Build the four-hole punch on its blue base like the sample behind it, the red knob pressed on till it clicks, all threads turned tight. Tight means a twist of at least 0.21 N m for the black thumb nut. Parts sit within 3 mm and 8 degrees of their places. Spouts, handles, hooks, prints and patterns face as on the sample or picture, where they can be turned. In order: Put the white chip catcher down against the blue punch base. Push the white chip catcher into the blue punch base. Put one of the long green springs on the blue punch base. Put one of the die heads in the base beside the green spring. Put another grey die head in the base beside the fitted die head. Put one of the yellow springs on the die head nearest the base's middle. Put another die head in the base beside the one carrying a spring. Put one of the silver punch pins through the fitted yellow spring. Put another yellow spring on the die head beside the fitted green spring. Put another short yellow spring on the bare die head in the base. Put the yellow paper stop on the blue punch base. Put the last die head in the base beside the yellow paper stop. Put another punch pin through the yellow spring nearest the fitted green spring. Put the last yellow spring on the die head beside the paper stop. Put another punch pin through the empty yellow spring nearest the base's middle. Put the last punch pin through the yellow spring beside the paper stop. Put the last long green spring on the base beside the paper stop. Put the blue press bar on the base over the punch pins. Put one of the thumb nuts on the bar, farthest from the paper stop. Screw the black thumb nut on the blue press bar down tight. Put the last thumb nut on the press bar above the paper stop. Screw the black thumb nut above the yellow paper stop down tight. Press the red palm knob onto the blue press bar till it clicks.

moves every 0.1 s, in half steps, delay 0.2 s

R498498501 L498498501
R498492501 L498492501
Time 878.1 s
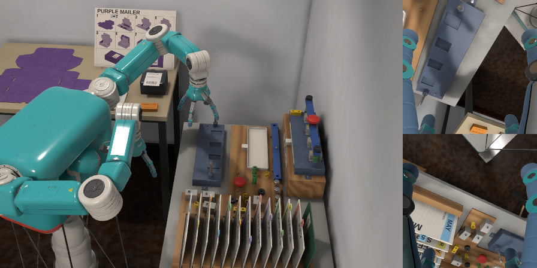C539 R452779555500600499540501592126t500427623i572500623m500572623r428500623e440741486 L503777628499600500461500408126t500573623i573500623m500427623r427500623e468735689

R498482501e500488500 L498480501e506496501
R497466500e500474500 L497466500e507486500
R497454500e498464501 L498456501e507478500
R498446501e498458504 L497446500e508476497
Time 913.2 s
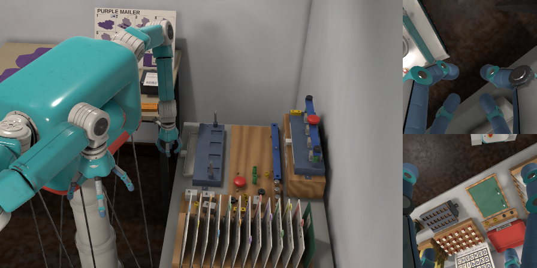C539 R443724473499600500598501519126t500427623i572500623m500572623r428500623e397684419 L473847657500600500508500600036t500524623i525500623m500475623r476500623e466731693

L533496498
L536496498
L536496498
L533496498r498500501
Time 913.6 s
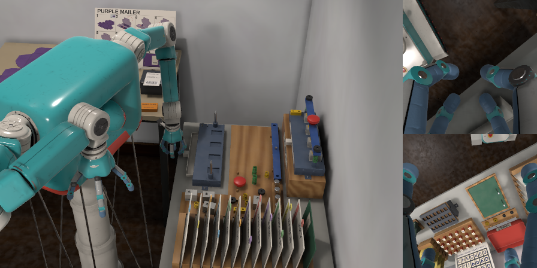C539 R443724473499600500598501519126t500427623i572500623m500572623r428500623e397684419 L480847656500600500508500600036t500524623i525500623m500475623r476500623e470731692

L526498498
L519498498
L517498500r497500501
L516498501
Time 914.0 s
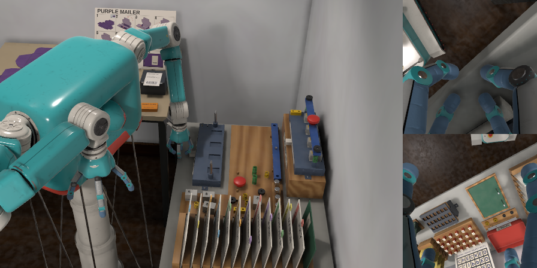C539 R443724473499600500598501519126t500427623i572500623m500572623r428500623e397684419 L486847656500600500508500600036t500524623i525500623m500475623r477500623e474731691

L513500500r494500502
Lr492500502
Lr490500503
Lr488500503
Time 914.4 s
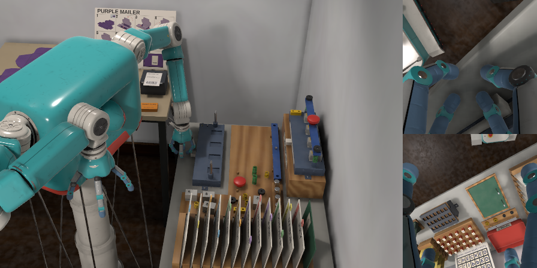C539 R443724473499600500598501519126t500427623i572500623m500572623r428500623e397684419 L487847656500600500508500600036t500524623i525500623m500475623r481500622e475731691

L503500500r487500503
L493496500r486500503
L486488501r485500503
L488466501
L498446497500502500500t500495500i495500500m500504500r502500501
L526448481500508500500m500505500r507500499
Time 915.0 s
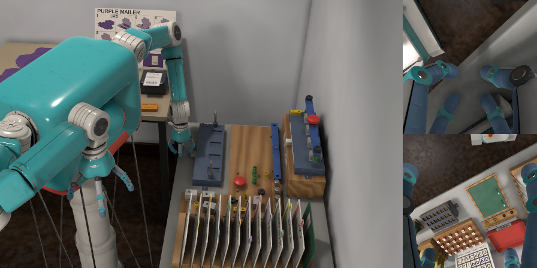C539 R443724473499600500598501519126t500427623i572500623m500572623r428500623e397684419 L486845656501600500508500600036t500524623i525500623m500475623r470500624e474728692

L555460464501514502500r509500499
L575472456501520502500r509500499
L581480452500522500500r506500499
L582484449500522500500
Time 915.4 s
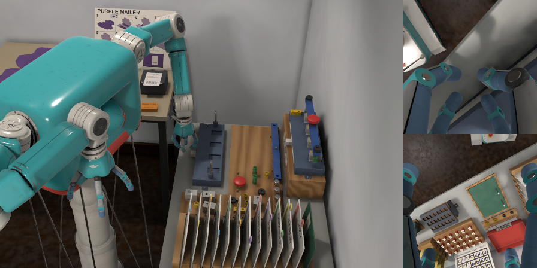C539 R443724473499600500598501519126t500427623i572500623m500572623r428500623e397684419 L494835651500600500516500599027t500520623i520500623m500479623r475500624e481723690

L582484449500520500500
L583484450500520500500
L584482449500522500500
L583482450500522500500
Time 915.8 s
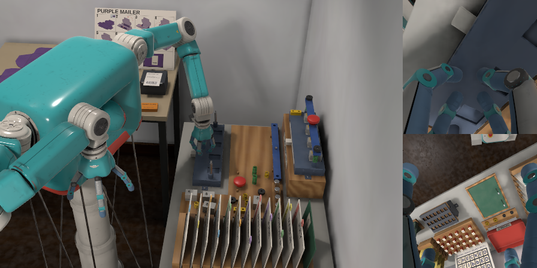C539 R443724473499600500598501519126t500427623i572500623m500572623r428500623e397684419 L512832639500600500532500595026t500519623i520500623m500480623r480500623e490727683

L583482450500522500500
L582484449500522500500
L582484449500520500500
L584482449500520500500
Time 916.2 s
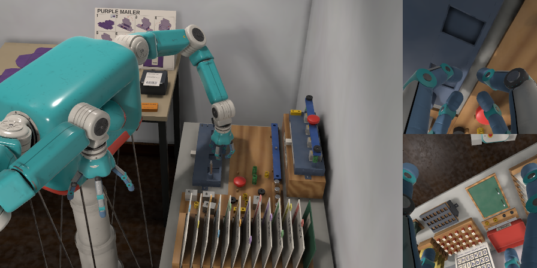C539 R443724473499600500598501519126t500427623i572500623m500572623r428500623e397684419 L531829628500600500547500588026t500519623i520500623m500480623r480500623e500731674

L583482450500522500500
L574484455500520500500
L564486459500516500500
L545490474502512499500
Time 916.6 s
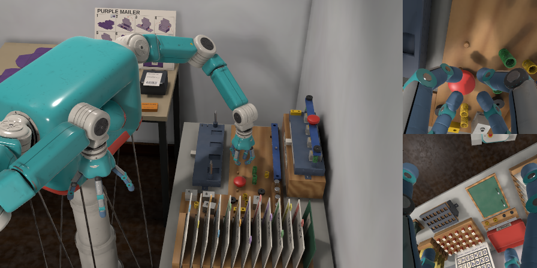C539 R443724473499600500598501519126t500427623i572500623m500572623r428500623e397684419 L550825617499600500561501579026t500519623i520500623m500480623r480500623e508736662

L528492484500508497500
L512494493
L502496499
L498498501500500500500
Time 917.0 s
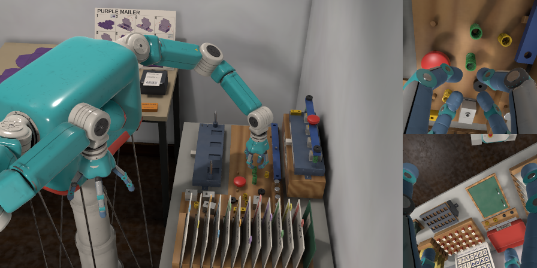C539 R443724473499600500598501519126t500427623i572500623m500572623r428500623e397684419 L559824611500600500567500574026t500519623i520500623m500480623r480500623e512737655

hold
hold
L496508501
L496520501
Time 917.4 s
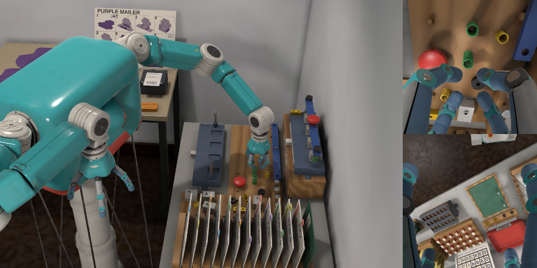C539 R443724473499600500598501519126t500427623i572500623m500572623r428500623e397684419 L559824611500600500567500574026t500519623i520500623m500480623r480500623e512737655

L496536501
L496548501
L497550500
L497542500t500495500i496500500m500504500r504500500
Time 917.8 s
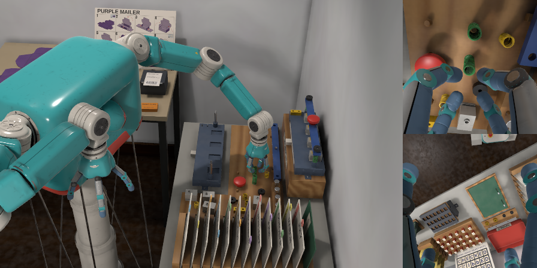C539 R443724473499600500598501519126t500427623i572500623m500572623r428500623e397684419 L558832611500600500567500574026t500519623i520500623m500480623r480500623e511742652

L497530500t500494500i495500500m500505500r505500500
L498518501t500494500i495500500m500505500r505500500
Lt500494500i494500500m500505500r505500500
Lt500494500i494500500m500505500r505500500
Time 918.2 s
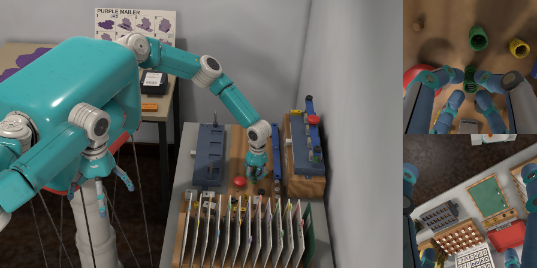C539 R443724473499600500598501519126t500427623i572500623m500572623r428500623e397684419 L558839611500600500567500574016t500514624i516500623m500484623r484500623e510746649

Lt500499500i494500500m500501500r506500500
Lt500497498i497500498m500504498r504500498
Lt500492496i491500495m500510495r509500495
Lt500488494i486500492m500516492r514500492
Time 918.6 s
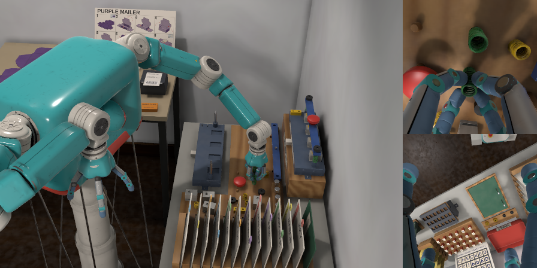C539 R443724473499600500598501519126t500427623i572500623m500572623r428500623e397684419 L558839611500600500567500574014t500512624i513500624m500485624r486500624e510746649

Lt500488493i484500491m500517491r516500491
Li485500491
Lt500489494
L500484500
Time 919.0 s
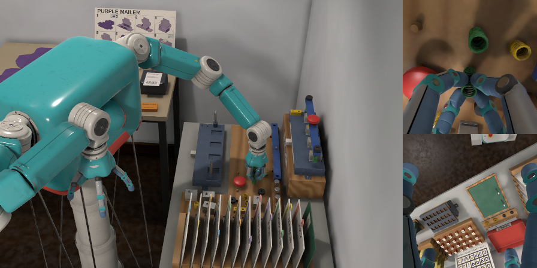C539 R443724473499600500598501519126t500427623i572500623m500572623r428500623e397684419 L558840611500600500567500574011t500510623i512500623m500486624r487500623e510746649

L497468500
L488446501
L472432503
L442432503
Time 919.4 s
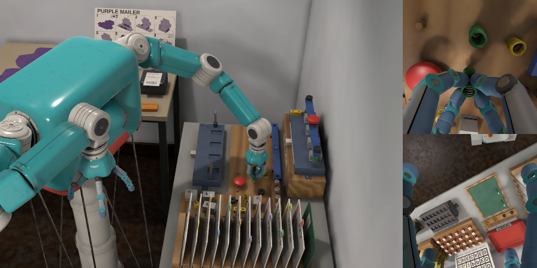C539 R443724473499600500598501519126t500427623i572500623m500572623r428500623e397684419 L557833611500600500567500574011t500510623i512500623m500486624r487500623e510742653

L418442504
L408446504
L405444503
L407446502
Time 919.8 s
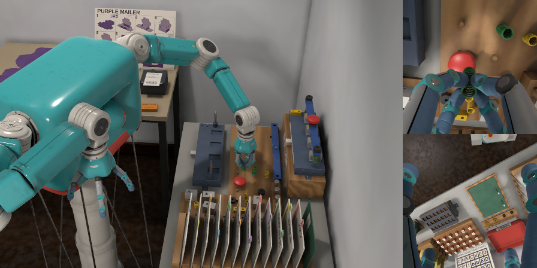C539 R443724473499600500598501519126t500427623i572500623m500572623r428500623e397684419 L541820612500600500567500574011t500510623i512500623m500486624r487500623e506733666

L407448502
L414454502
L427464502
L456490501
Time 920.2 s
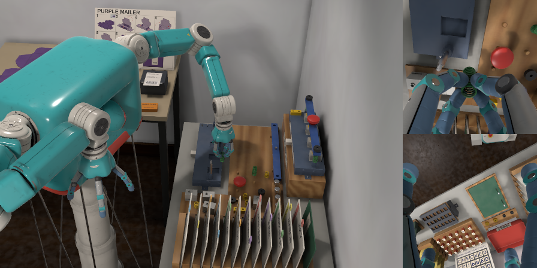C539 R443724473499600500598501519126t500427623i572500623m500572623r428500623e397684419 L521809613500600500567500574011t500510623i512500623m500486624r487500623e502724675

L483510500
L496512501
hold
hold
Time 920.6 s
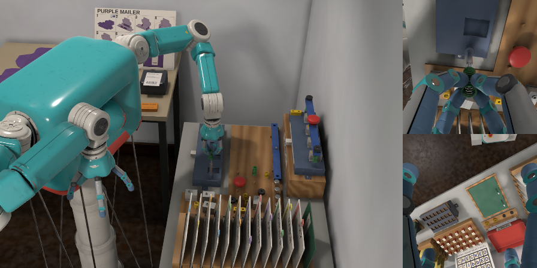C539 R443724473499600500598501519126t500427623i572500623m500572623r428500623e397684419 L516809613500600500567500574011t500510623i512500623m500486624r487500623e500724676

hold
L500506500497498500500i486499492r515499491
L501514502
L500518503498498501500
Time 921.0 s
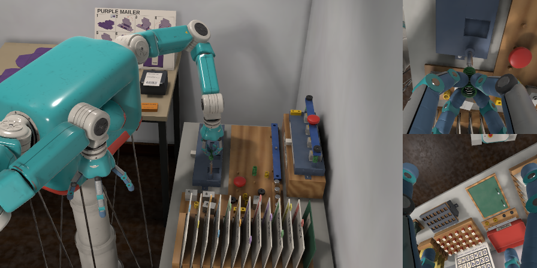C539 R443724473499600500598501519126t500427623i572500623m500572623r428500623e397684419 L516810613500600499567501574011t500510623i512500623m500486624r487500623e500725676

L498522501
L497528500t500490495i486499492r515499492e504514492
L500532500e503518490
L500536500i486499492m500517490r515499492
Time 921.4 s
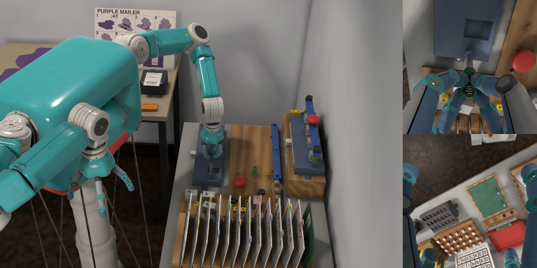C539 R443724473499600500598501519126t500427623i572500623m500572623r428500623e397684419 L515816613499600499566502575011t500511623i512500623m500486623r487500623e500727675

L497540500i486499492r515499492
L498536501t500489494i486499492m500517491r515499492
L498528501i486499492r515499492
L500520500i486499492r515499492
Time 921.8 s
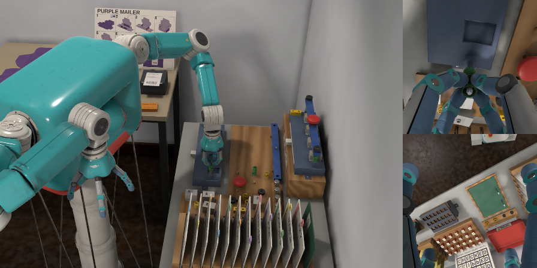C539 R443724473499600500598501519126t500427623i572500623m500572623r428500623e397684419 L516824613499600499566502575011t500511624i512500623m500486623r487500623e499733674

L500512500i486499492r515499492
L498504501i486499492r515499492
Li486499492r515499492
Li486499492r515499492
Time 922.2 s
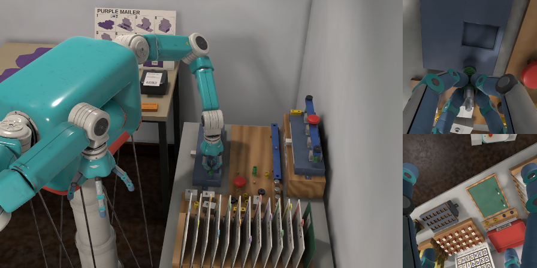C539 R443724473499600500598501519126t500427623i572500623m500572623r428500623e397684419 L516828613499600499566502575011t500511623i512500623m500486623r487500623e499735673

Li486499492r515499492
Lt500492496i489499495m500513494r511499495
Lt500497498i496500498m500504498r504500498
Lt500501500i501500500m500499500r499500500
Lt500502500i502500500m500498500r498500500
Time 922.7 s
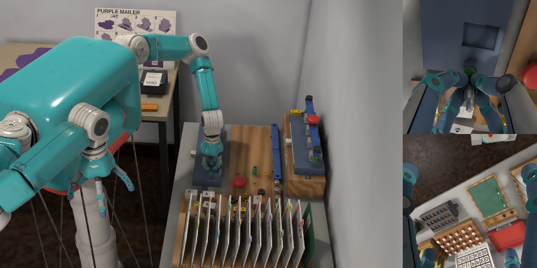C539 R443724473499600500598501519126t500427623i572500623m500572623r428500623e397684419 L515828613499600499566502575012t500511624i512500623m500486623r486500623e499735673

Lt500503500i503500500m500497500r497500500
Lt500504500i504500500m500496500r496500500
Lt500507500i505500500m500495500r494500500
Lm500498500r497500500
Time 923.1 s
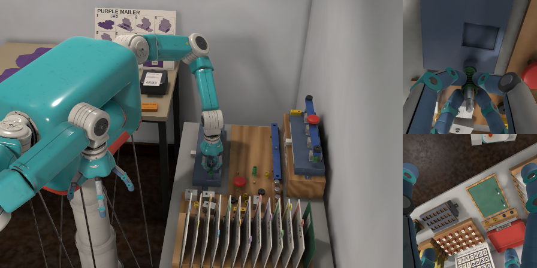C539 R443724473499600500598501519126t500427623i572500623m500572623r428500623e397684419 L516828613499600499566502575021t500516624i516500623m500482624r482500623e499735673

Li503500500
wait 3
Lt500499500
hold
L500496500
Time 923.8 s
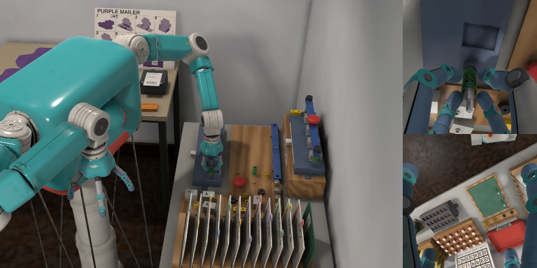C539 R443724473499600500598501519126t500427623i572500623m500572623r428500623e397684419 L515828613499600499566502575026t500520624i520500623m500480623r480500623e499735673

L500486500
L498474501
L498464501
L499456498t500504500i503500500m500497500r497500500
L499456496t500512500i512500500m500488500r489500500
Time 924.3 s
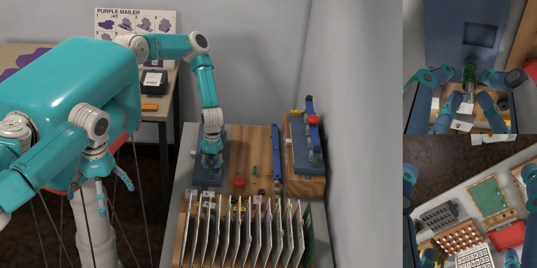C539 R443724473499600500598501519126t500427623i572500623m500572623r428500623e397684419 L515823613499600499566501575026t500519624i520500623m500480623r480500623e499732674

L499462488500502500500t500513500i513500500m500487500r487500500
L496480475500504500500
L496498465500506500500
L494506459502508499500
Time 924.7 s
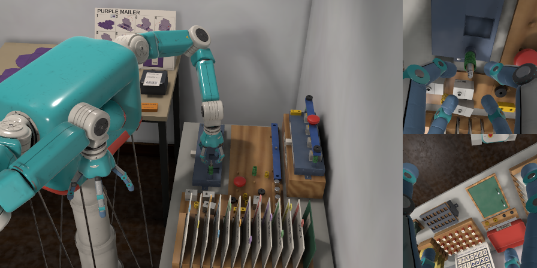C539 R443724473499600500598501519126t500427623i572500623m500572623r428500623e397684419 L515816610499600499567501574050t500532624i531500623m500469624r469500623e501729674

L494510459502508499500
L494510459500506500500
L494510459500506500500
L496510458502508499500
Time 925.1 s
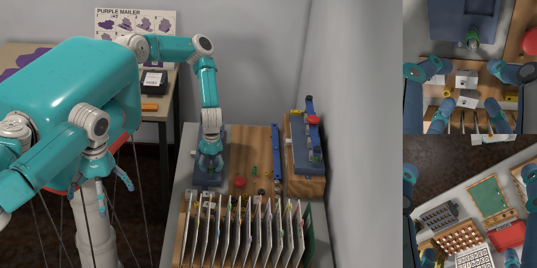C539 R443724473499600500598501519126t500427623i572500623m500572623r428500623e397684419 L514818601499600499571501570053t500533624i533500623m500467624r467500623e504736667

L494510459502508499500
L494514459500506500500
L496518465500506500500
L496520478
